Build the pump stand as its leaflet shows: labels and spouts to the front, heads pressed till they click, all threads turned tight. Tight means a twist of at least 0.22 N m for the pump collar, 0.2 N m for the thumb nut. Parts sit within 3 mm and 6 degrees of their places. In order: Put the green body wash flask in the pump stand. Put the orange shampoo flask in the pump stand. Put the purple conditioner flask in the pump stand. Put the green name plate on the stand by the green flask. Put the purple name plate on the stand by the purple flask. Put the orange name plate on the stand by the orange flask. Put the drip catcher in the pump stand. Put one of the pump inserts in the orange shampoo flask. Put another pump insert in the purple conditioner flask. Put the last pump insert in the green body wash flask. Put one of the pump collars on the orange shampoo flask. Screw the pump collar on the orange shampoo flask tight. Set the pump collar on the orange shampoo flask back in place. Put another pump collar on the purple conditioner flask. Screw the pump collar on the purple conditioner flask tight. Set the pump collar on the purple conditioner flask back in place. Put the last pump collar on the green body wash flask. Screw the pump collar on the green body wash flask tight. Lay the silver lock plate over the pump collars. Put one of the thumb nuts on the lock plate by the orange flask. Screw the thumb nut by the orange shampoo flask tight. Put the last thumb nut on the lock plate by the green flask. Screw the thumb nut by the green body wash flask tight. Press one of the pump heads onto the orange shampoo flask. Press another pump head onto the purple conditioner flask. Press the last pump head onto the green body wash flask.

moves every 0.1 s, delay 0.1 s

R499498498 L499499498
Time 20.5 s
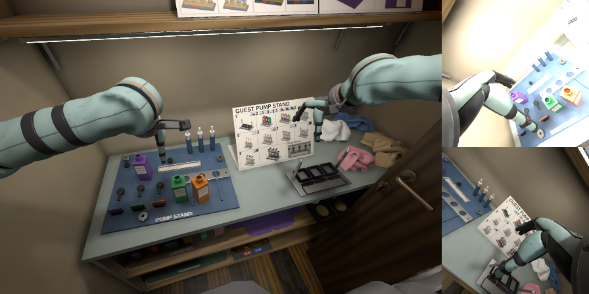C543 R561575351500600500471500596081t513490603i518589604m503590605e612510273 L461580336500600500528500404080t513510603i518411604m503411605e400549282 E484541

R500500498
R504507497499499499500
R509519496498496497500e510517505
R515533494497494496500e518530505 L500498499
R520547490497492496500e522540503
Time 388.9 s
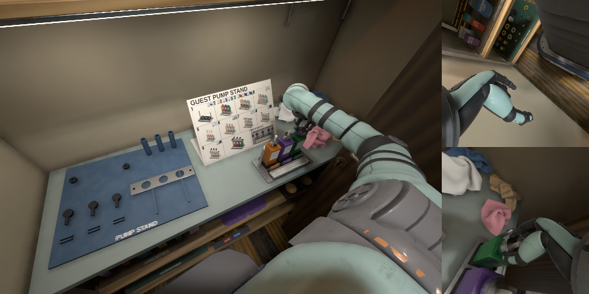C548 R587624389500600500593500537032t513516605i521560605m505561606e599577313 L427717190505585447541450424039t513496604i512425605m506464562e465614158 E469546

R499498499500450501500t500494500i500507500m500506500
R499497499500448501500t500496500
R499497499501447501500
R499498500501447501500e518488477
R499498500500448501500
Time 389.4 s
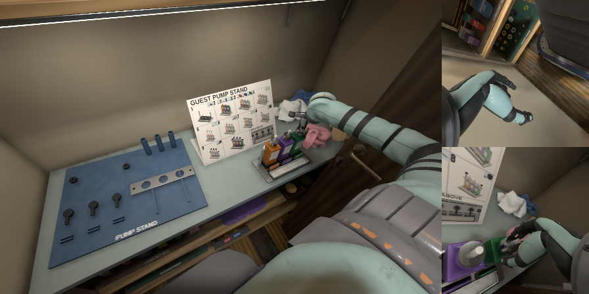C548 R586624389500600499522501598043t512511605i521567605m505567606e612569300 L427717190505585447541450424039t513496604i512425605m506464562e464614159 E469546

R500498501501448501500
R500497501501448501500i499500500e498510498
R500497501501449501500
R499498501500448501500
R498499501500448501500
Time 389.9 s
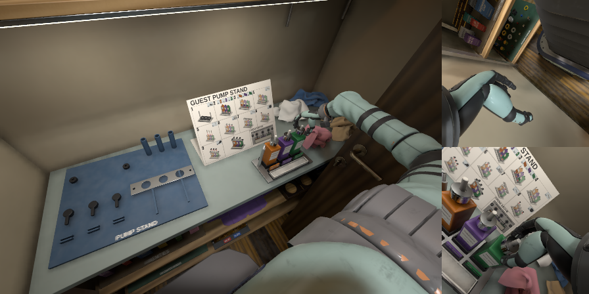C548 R587624389501600499431501573044t512511605i520567605m505567606e609574302 L427717190505585447541450424039t513496604i512425605m506464562e464614159 E469546

R498499501500448501500
R498498500500453500500
R498498500500461500500
R498497499500477499500
R498497499499492499500
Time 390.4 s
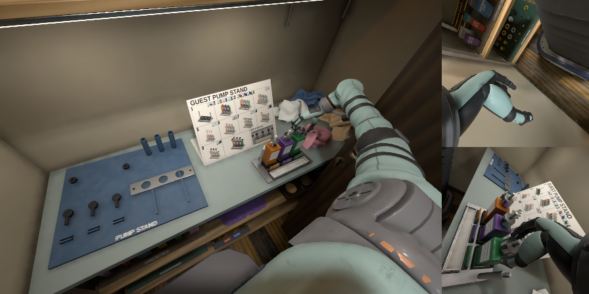C548 R587624389499600501400499506044t512511605i520567605m505567606e593574320 L427717190505585447541450424039t513496604i512425605m506464562e464614158 E469546

R500498498
hold
R500498499500500499500t500503500i500497500m500497500
Rt500505500i500495500m500494500
R499499500500501500500t500505500
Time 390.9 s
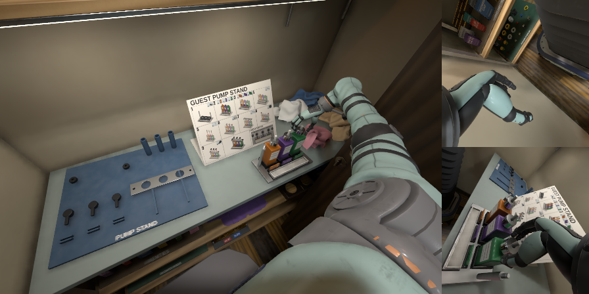C548 R587624389500600500400500504039t512513605i520565605m505565606e591573322 L427717190505585447541450424039t513496604i512425605m506464562e464614158 E469546

R499499499500502500500t500505500i500495500m500494500
R499498499t500504500i500495500m500494500
R499498499500501500500t500504500i500495500m500494500
R499499499500502500500t500499500i500495500m500499499
R499499499500505500500i500497500
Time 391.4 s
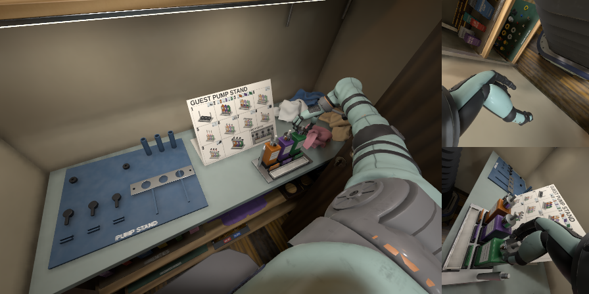C548 R586624389500600500400500507030t513516605i520558606m505559606e593574321 L427717190505585447541450424039t513496604i512425605m506464562e464614158 E469546

R499498499500510500500t501508498m500495498
R500499499500523500500t501515497i500496499m500492498
R500499500500536500500t502519496i499494498m500491498
R500498499500544500500i499493498m500491497
R500498498501549500500m500490497
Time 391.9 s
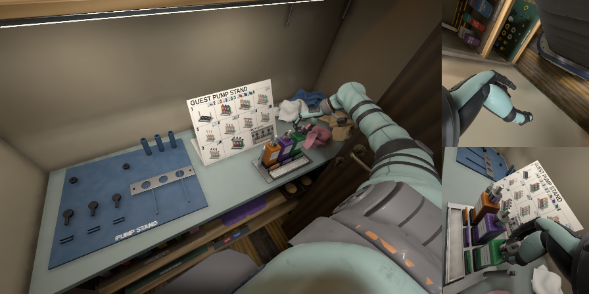C548 R587624389501600499417501555027t512519604i520557605m505558606e605575307 L427717190505585447541450424039t513496604i512425605m506464562e464614158 E469546

R500499499501552500500
R499499500501552500500e519472481
R498499499501550500500
R497500499500549500500
R498499500500549500500e495500509
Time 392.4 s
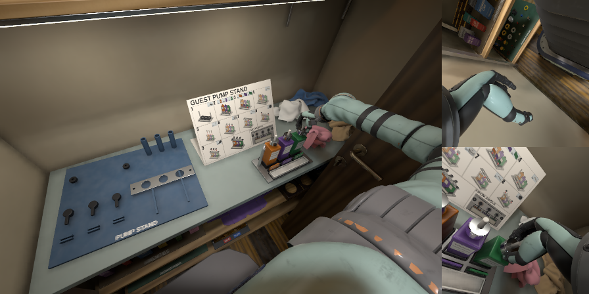C548 R587624388500600499497501600027t512518605i520557605m505558605e614562299 L427717190505585447541450424039t513496604i512425605m506464562e464614159 E469546

R499499501501551500500
R500499501501552499500
R499499500500552499500
R499499500500552499500
R499499500499552499500
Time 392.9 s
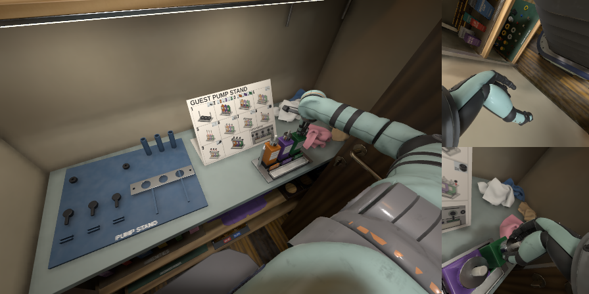C548 R587624389499600500581501559027t512518605i520557605m505558605e605571310 L427717190505585447541450424039t513496604i512425605m506464562e464614159 E469546

R498499500499547499500
R498498500499540498500
R498498500499525498500
hold
Rt502511498i499495499m500493498
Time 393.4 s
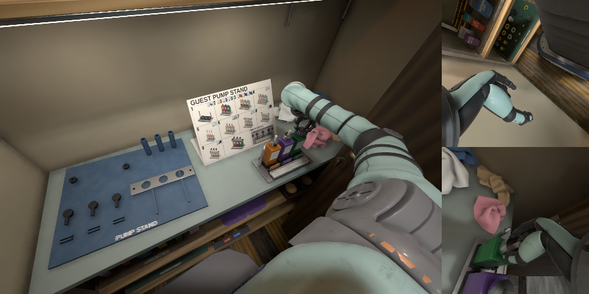C548 R587624389500600500600500505027t512518605i520557605m505558606e593576319 L427717190505585447541450424039t513496604i512425605m506464562e465614158 E469546

R500498498500500500500
hold
hold
Rt501510498i499496499m500494498
R499499500500499500500t500504499i500498499m500498499
R499498500500496500500t500499500i500501500m500501500
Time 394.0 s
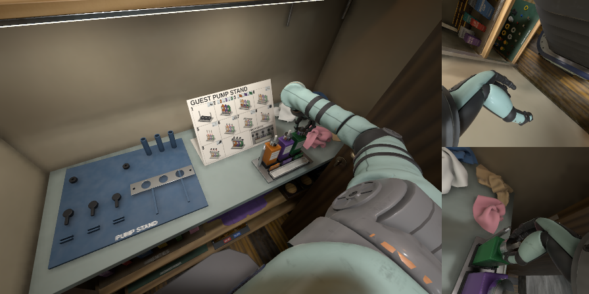C548 R587624389500600500600500506028t513518605i520558605m505558606e593576319 L427717190505585447541450424039t513496604i512425605m506464562e465614158 E469546

R499498499500491500500t500499500m500501500
R499498499500478500500t500498500i500502500m500502500
R499499499500465500500t500498500i500503500m500502500
R500498499500456500500t500495500i500506500m500506500
R499498499500450501500t500495500i500507500m500507500
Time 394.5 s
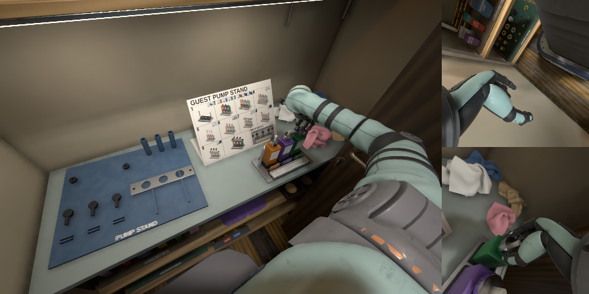C548 R587624389500600499585500552035t513514605i520562605m505562606e603572311 L427717190505585447541450424039t513496604i512425605m506464562e465614158 E469546

R499497499500447501500t500497500
R499497499501447501500
R499498499501447501500
R499499500500448501500
R500498501500449501500e505498492
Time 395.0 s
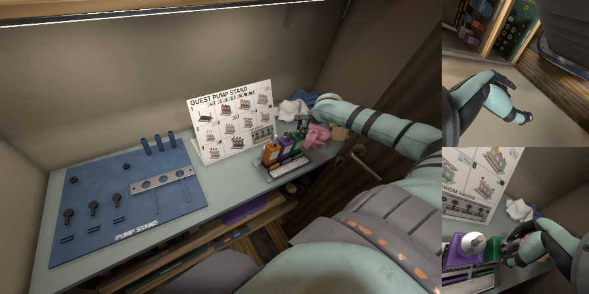C548 R586624388500600498503502600044t513511605i520567605m505567606e613562300 L427717190505585447541450424039t513496604i512425605m506464562e464614159 E469546

R500497501501450501500
R500498501501450501500
R499498501500449501500
R498499501500448501500
R498499501500448501500
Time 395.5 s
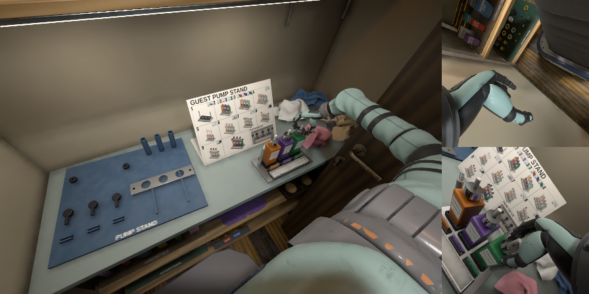C548 R587624389501600500420501560044t513511605i520567605m505567606e607573305 L427717190505585447541450424039t513496604i512425605m506464562e464613158 E469546

R497498500500452501500
R497498500500459500500
R498498499499475499500
R498497499499491499500
hold
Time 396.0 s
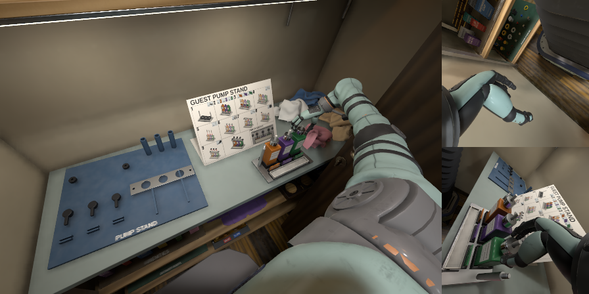C548 R587624388499600500400499504044t513511605i520567605m505567606e592573321 L427717190505585447541450424039t513496604i512425605m506464562e465613158 E469546

hold
hold
hold
Rt500506500i500495500m500494500
R499499499500501500500
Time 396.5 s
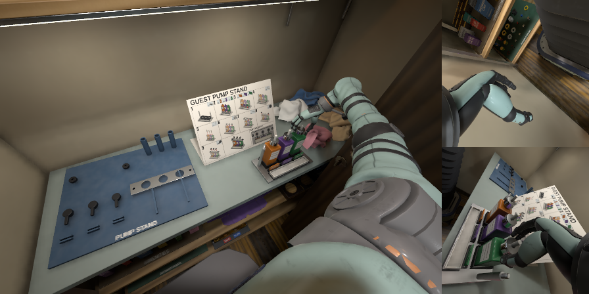C548 R586624389500600500400500504041t513512605i520566605m505566606e592573322 L427717190505585447541450424039t513496604i512425605m506464562e464613158 E469546

Rt500506500i500495500m500494500
R500498499500501500500t500505500i500495500m500494500
R499498499500502500500t500504500i500495500m500494500
R499498499500503500500t500499500i500495500m500499499
R499498499500505500500i500494500
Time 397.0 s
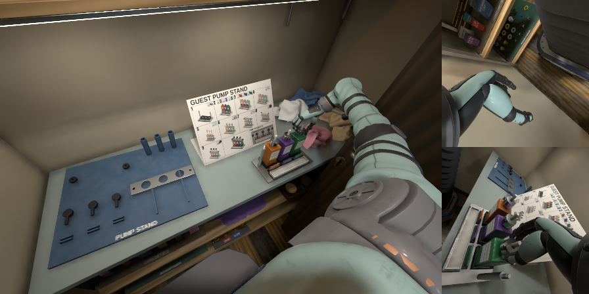C548 R587624389500600500400500508030t513517605i521559606m505559606e593573320 L427717190505585447541450424039t513496604i512425605m506464562e464613158 E469546

R499499500500510500500t500508498i499498499m500495498
R500499499500522500500t501515497i499497499m500492498
R500499499500535500500t501516497i499497499
R500499498500545500500t502515497i499495499m500492498
R500498499501550500500t502516496i499494498m499490497
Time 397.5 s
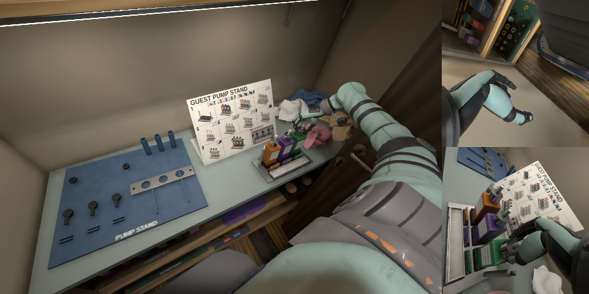C548 R587624389501600499417501555027t513519604i520557605m506559605e606573307 L427717190505585447541450424039t513496604i512425605m506464562e464613158 E469546

R500499499501551500500t502516496i499493498
R498499500500551500500
R497500499500548500500e508465496
R497500499501545500500e501485502
R498499500501547500500
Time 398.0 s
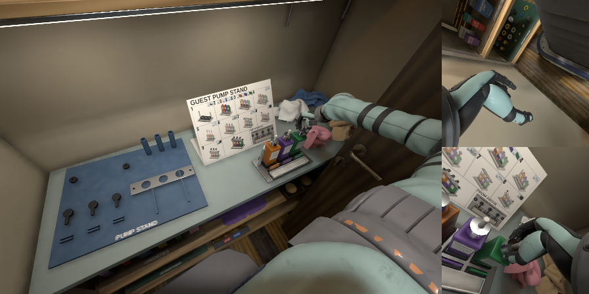C548 R587624388500600499494501600026t513519604i520557605m505559605e614559300 L427717190505585447541450424039t513496604i512425605m506464562e464614159 E469546

R500499501501550500500
R500499501501552499500
R500499500500552499500
R499499500500552499500
R499499500500552499500
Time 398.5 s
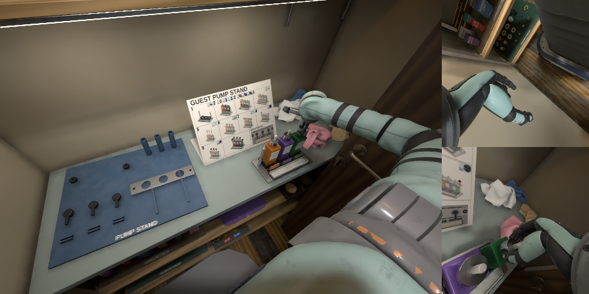C548 R587624389499600500578501562026t513519605i520557605m505558605e606568310 L427717190505585447541450424039t513496604i512425605m506464562e464614159 E469546

R499499500499548499500
R498499500499542499500
R498498500499528498500
R498498499499512498500
Ri499494499
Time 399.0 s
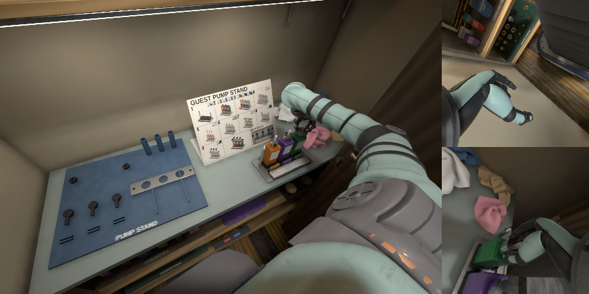C548 R587624389500600500600500505026t513519604i520557605m505558605e594574320 L427717190505585447541450424039t513496604i512425605m506464562e465614158 E469546

Rt501512497i499497499m500492497
R499498499500500500500
hold
Rt501508499i500497500m500495499
Rt500502500i500499500m500499500
R500499499500498500500t500499500i500501500m500501500
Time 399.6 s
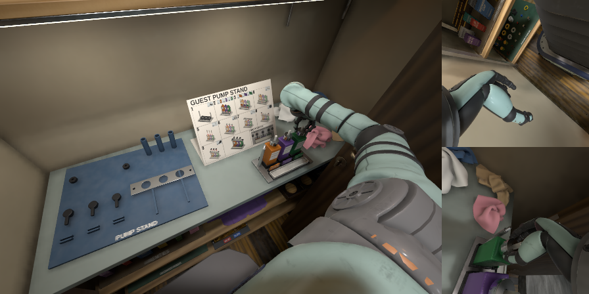C548 R586624389500600500600500505028t513518605i520558605m505559606e594574320 L427717190505585447541450424039t513496604i512425605m506464562e464614158 E469546

R500499499500495500500t500499500i500502500m500501500
R499499499500489500500t500498500i500502500m500502500
R499499499500476500500t500498500i500503500m500503500
R500498499500463500500t500494500i500507500m500507500
R500497499500454501500t500495500
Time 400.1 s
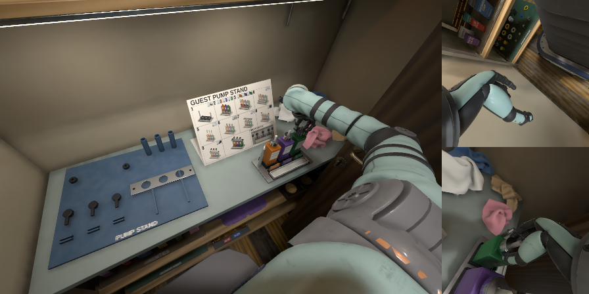C548 R587625389500600499592500539036t513515605i520563605m505564606e601571314 L427717190505585447541450424039t513496604i512425605m506464562e465614158 E469546

R499497499500449501500t500497500
R499498499501447501500i500502500
R499498499501447501500
R499498500500447501500
R499499500500448501500e509488488
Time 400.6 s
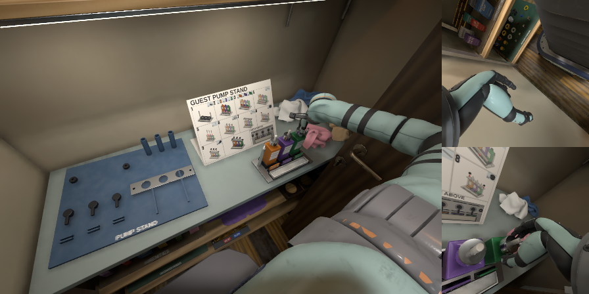C548 R586625388500600498518502598043t513511605i520567605m505568606e613560302 L427717190505585447541450424039t513496604i512425605m506464562e464614159 E469546

R499498501501451501500
R500497502501454501500
R501497502500453501500
R500498501500450501500
R498499500501448501500
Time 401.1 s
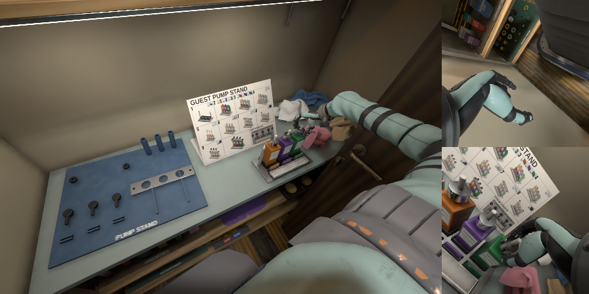C548 R587624389501600499433501574043t513511605i520567605m505568606e610569303 L427717190505585447541450424039t513496604i512425605m506464562e464613159 E469546

R497499500501448501500
R497499500500452500500
R498498500499459499500
R499498499499475499500
R499498499499491499500
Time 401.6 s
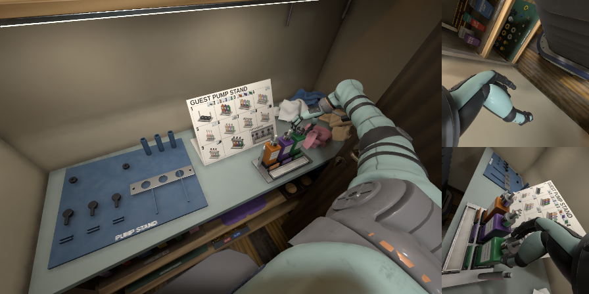C548 R587624389499600500400499506043t513511605i520567605m505568606e593573321 L427717190505585447541450424039t513496604i512425605m506464562e465613158 E469546

R500498498
R500497498500500499500
hold
hold
Rt500503500i500498500m500497500
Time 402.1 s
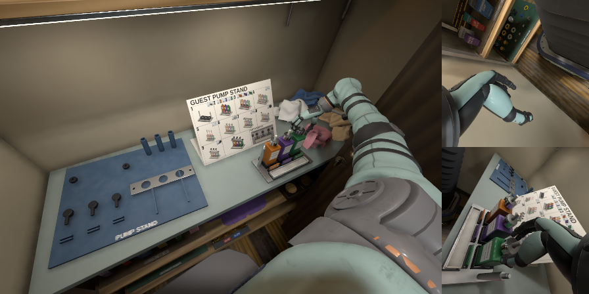C548 R586624389500600500400500504043t513511605i520567605m505568606e592572322 L427717190505585447541450424039t513496604i512425605m506464562e464613158 E469546

R499499500500501500500t500506500i500495500m500494500
R499499499500502500500
R499498499t500505500i500495500m500494500
R499498499500501500500t500505500i500495500m500494500
R499498499500502500500t500504500i500495500m500494500
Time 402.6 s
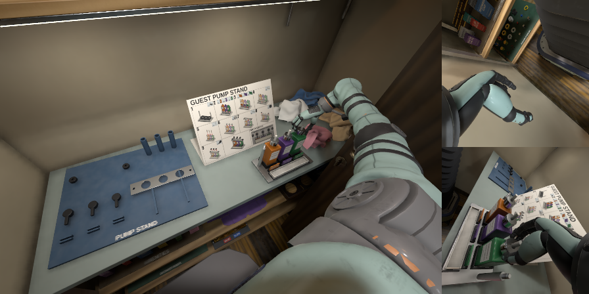C548 R586624389500600500400500506030t513518605i520560605m505560606e593573321 L427717190505585447541450424039t513496604i512425605m506464562e464613158 E469546

R499498499500505500500t500499500i500495500m500500499
R499499500500510500500i500495500
R500499499500523500500t500506499i500499500m500496499
R500499499500536499500t501515497i499498499m500492498
R500499499500544500500t502520495i499495498m500490497
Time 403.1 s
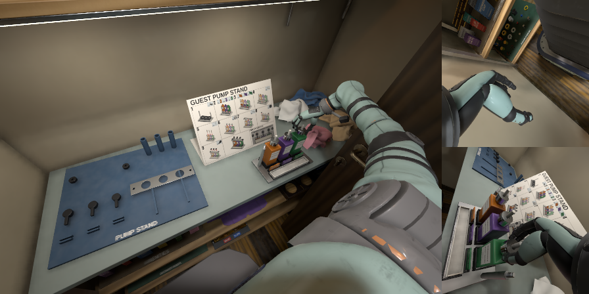C548 R587624389501600499408501540028t512518605i520557605m505559606e603573311 L427717190505585447541450424039t513496604i512425605m506464562e464613158 E469546

R500499499501549500500t502519495i499493498m500490497
R500498499501551500500
R499499499501549500500
R497499499501546500500m500489496
R496500499500544501500e500483503
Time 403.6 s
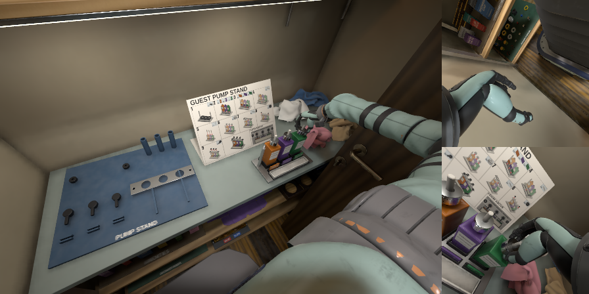C548 R587624389501600499476501597026t512519604i521557605m505559606e613556301 L427717190505585447541450424039t513496604i512425605m506464562e464613159 E469546

R498500500500545501500e498508502
R500499501501549499500
R500499500501551499500
R500498500500552499500
R499499500500552499500
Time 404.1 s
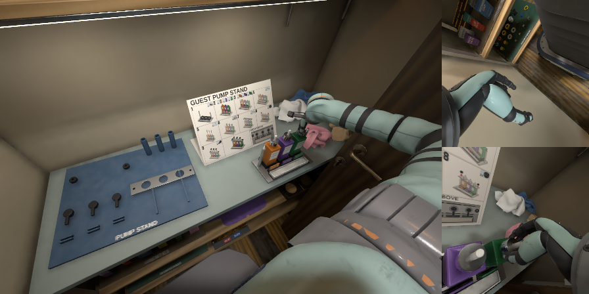C548 R587625389499600500562501578026t512519604i521557605m505559605e609564307 L427717190505585447541450424039t513496604i512425605m506464562e464614159 E469546

R499499500499552498500t503517496
R499499500499549499500
R498499500499543499500
R498498500499531498500
R498498499499515498500
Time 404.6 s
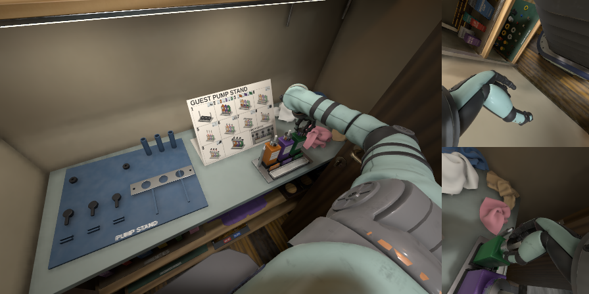C548 R587625389499600500600501508026t514519605i521557605m505559605e595573319 L427717190505585447541450424039t513496604i512425605m506464562e465614158 E469546

Rt502515496i498494498m500491497
R499498499500500500500t501513497i498495499m500492498
hold
Ri499495499
Rt501506499i500497500m500496499
R499498499500499500500t501500500i500499500m500499500
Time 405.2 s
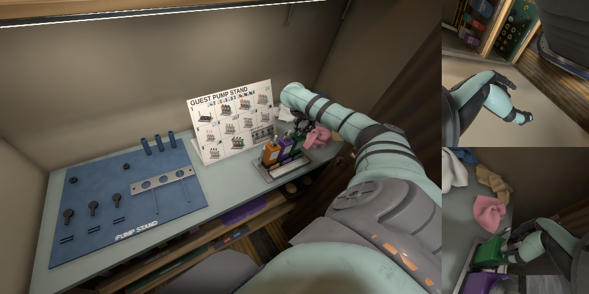C548 R587625389500600500600500505027t514519605i520558605m505559606e594573320 L427717190505585447541450424039t513496604i512425605m506464562e464614158 E469546

R499498499500497500500t500499500i500501500m500501500
R499498499500495500500t500499500i500502500m500502500
R500499499500486500500t500498500i500502500m500502500
R500499499500471500500t500497500i500503500m500503500
R500498499500459500500t499494500i500507500m500506500
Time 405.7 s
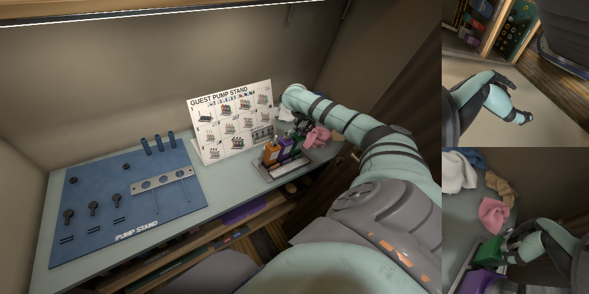C548 R587625389500600499596500529033t514516605i520561606m505562606e599572316 L427717190505585447541450424039t513496604i512425605m506464562e465614158 E469546

R499497499500452500500
R499498499500449501500t499497500
R499498499500448501500
R499498500501447501500
R499498500500447501500
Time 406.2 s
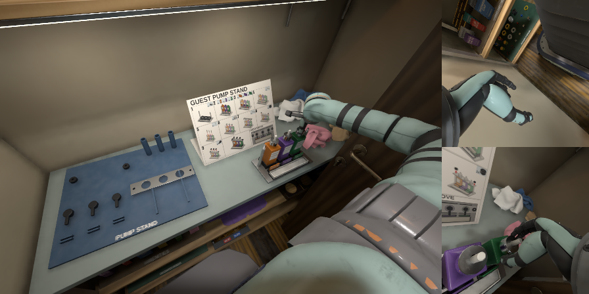C548 R586625389500600499532501595043t513511605i520567606m505567606e612560303 L427717190505585447541450424039t513496604i512425605m506464562e464614159 E469546

R499498500500449501500
R500498501501453501500e504504492
R501497502501454501500
R501498501500452501500
R499498500500449501500
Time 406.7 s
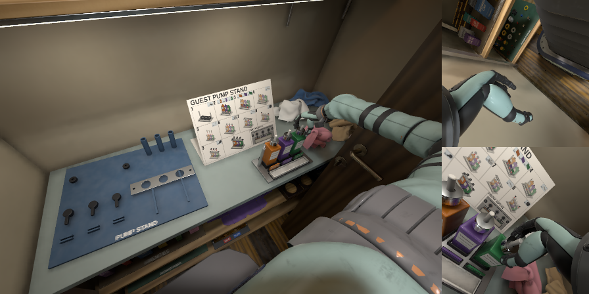C548 R587625389501600499444501583043t513511605i520567606m505567606e612566301 L427717190505585447541450424039t513496604i512425605m506464562e464614159 E469546

R497499500500447501500
R497499500500449501500
R498498500500454500500
R498498500500463499500
R498498500499480499500
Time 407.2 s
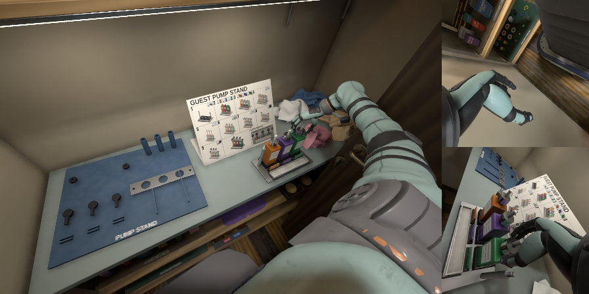C548 R587625389499600501400499510043t513511605i520567606m505567606e594573319 L427717190505585447541450424039t513496604i512425605m506464562e464614158 E469546

R499498499499494499500
hold
hold
hold
Rt500502500i500498500m500498500
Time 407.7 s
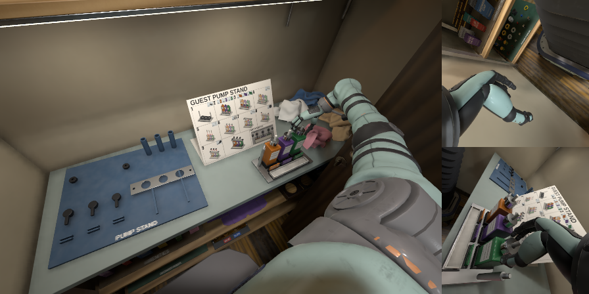C548 R586625389499600500400499504043t513511605i520567606m505567606e592572322 L427717190505585447541450424039t513496604i512425605m506464562e464614158 E469546

R499498499500501499500t500506500i500495500m500494500
R499498499i500495500
R499498499500501500500t500505500i500494500m500494500
R499499499500502500500t500505500i500494500m500493500
R499499499500502500500t500505500i500494500m500493500
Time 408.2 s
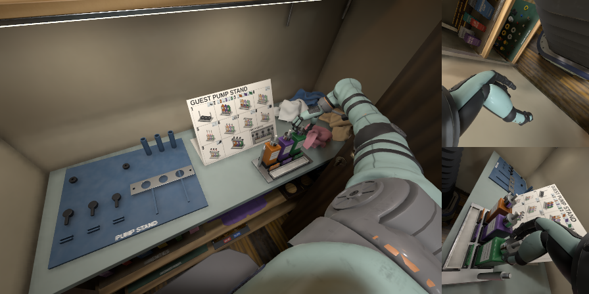C548 R587625389500600500400500507030t513517605i520559606m505560606e593573321 L427717190505585447541450424039t513496604i512425605m506464562e464614158 E469546

R499499499500505500500t500501500i499498500m500498499
R499499500500510500500t500508498i499497499m500496498
R500499500500523500500t501515496i499495498m500494497
R500499499500536500500t502519495i499493498m500491497
R500498498500544500500t502517496i499493498m499491497
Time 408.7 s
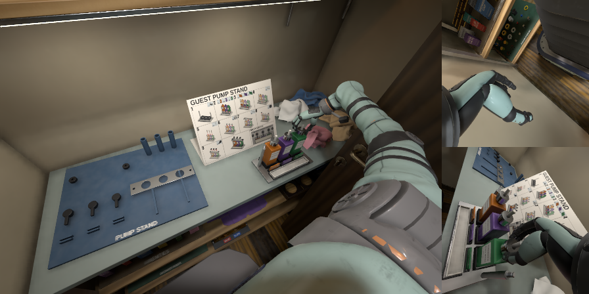C548 R587625389501600499408501540027t512519604i520557605m506559606e603573311 L427717190505585447541450424039t513496604i512425605m506464562e465614158 E469546

R500498499501549500500
R499499500501551500500
R498499500501550500500
R498499499501546500500
R497500498500543501500e500479503
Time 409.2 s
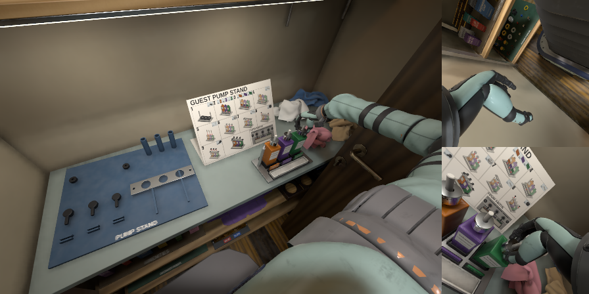C548 R587625389501600499476501597026t512519604i520557605m505559605e613556302 L427717190505585447541450424039t513496604i512425605m506464562e464614159 E469546

R498500499500545501500
R500499501501549500500
R500499501501551499500
R500499500500552499500
R499499500500552499500
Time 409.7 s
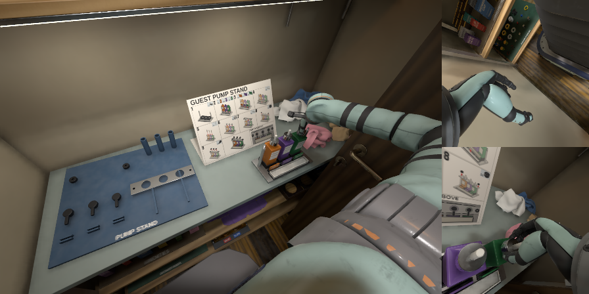C548 R587625389499600500562501579026t512519604i520557605m505559605e609562307 L427717190505585447541450424039t513496604i512425605m506464562e464613159 E469546

R499499500499552499500
R498499500499549499500
R498499500499543498500
R498498499499531498500
R498498499499515499500
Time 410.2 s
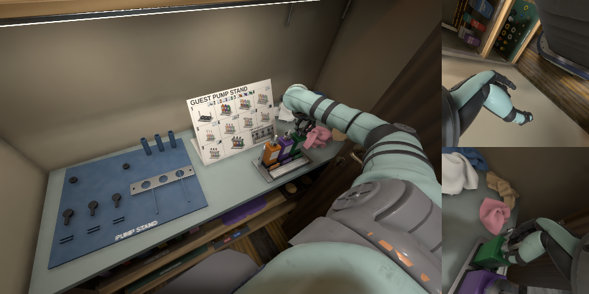C548 R587625389500600500600500508026t512519604i520557605m505559605e595572319 L427717190505585447541450424039t513496604i512425605m506464562e465613158 E469546

Rt502514497i499494499m500492498
Rt502511497i499496499m500493498
hold
hold
R499499499500499500500t501509498i499496499m500495498
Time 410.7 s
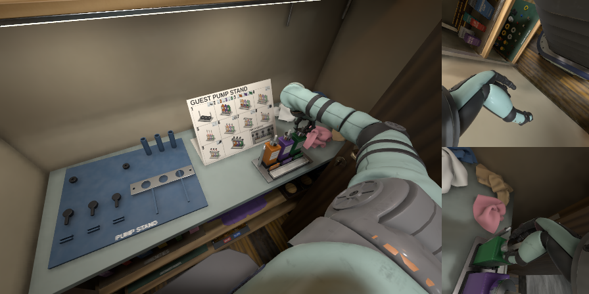C548 R587625389500600500600500505027t513519604i520557605m505559606e594572320 L427717190505585447541450424039t513496604i512425605m506464562e465613158 E469546

R499498499500498500500t500503500i500499500m500498500
R499498499500496500500t500499500i500501500m500501500
R499499500500492500500t500499500i500501500m500501500
R499499500500479500500t500499500i500502500m500502500
R500498499500465500500t500498500i500502500m500503500
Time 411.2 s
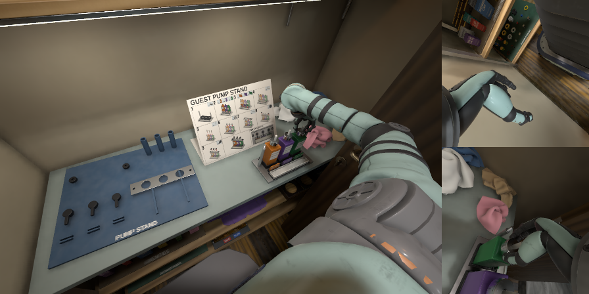C548 R587625389500600500598500522031t513516604i520559605m505561606e597571318 L427717190505585447541450424039t513496604i512425605m506464562e465613158 E469546

R500498498500456500500t500495500i500507500m500506500
R499498498500451501500t500494500i500507500m500506500
R499497499500449501500t500496500
R499497500500448501500t500499500
R498499500500448501500m500500499e515480481
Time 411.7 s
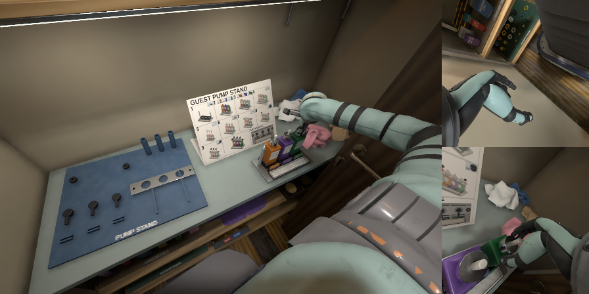C548 R587625389500600499543501590043t513511604i520567605m505567606e611560305 L427717190505585447541450424039t513496604i512425605m506464562e464613159 E469546

R498499500500449501500
R500498500501452501500
R501497501501456501500e503509494
R501497502501455501500
R500498501500452501500
